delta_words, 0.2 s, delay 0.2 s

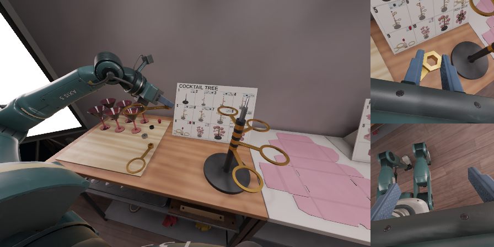R 305 191 -26, 0 100 0, 90 0 -43, 110. L -66 199 428, 59 66 46, 62 0 -78, 27. Base. Head 25 34. Camera 497, 0 56 83, 100 0 0

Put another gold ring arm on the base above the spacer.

R right 0 L right 86 up 44 near 39 cw 16 close 27 B500500500
